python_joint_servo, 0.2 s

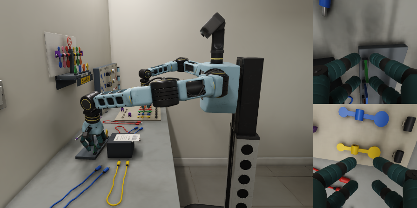R joints 106 55 -111 101 -83 80 24, 486 -256 99, 0 0 -100, -94 -33 0, 21, tips 19 -18 131, 19 18 131, -19 18 131, -19 -18 131. L joints 91 52 -102 68 -76 70 18, 588 338 63, 13 -20 -97, 99 9 12, 11, tips 19 14 131, 19 -14 131, -19 -14 131, -19 14 131. Torso joints 694. Base. Camera 171 1157 470, 16 -96 -24, -99 -17 0
right.servo_j([1.843, 0.953, -1.945, 1.759, -1.445, 1.392, 0.426])
right.gripper.move(0.021)
right.move_thumb(0.019, -0.018, 0.131)
right.move_index(0.019, 0.018, 0.131)
right.move_middle(-0.019, 0.018, 0.131)
right.move_ring(-0.019, -0.018, 0.131)
left.servo_j([1.585, 0.912, -1.772, 1.195, -1.330, 1.216, 0.308])
left.gripper.move(0.011)
left.move_thumb(0.019, 0.014, 0.131)
left.move_index(0.019, -0.014, 0.131)
left.move_middle(-0.019, -0.014, 0.131)
left.move_ring(-0.019, 0.014, 0.131)
torso.move(0.694)
base.move(0.000, 0.000, 0.000)

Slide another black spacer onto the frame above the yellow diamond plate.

right.move_thumb(0.019, -0.019, 0.131)
right.move_index(0.019, 0.019, 0.131)
right.move_middle(-0.019, 0.017, 0.131)
left.servo_j([1.644, 1.036, -1.768, 1.388, -1.380, 1.208, 0.384])
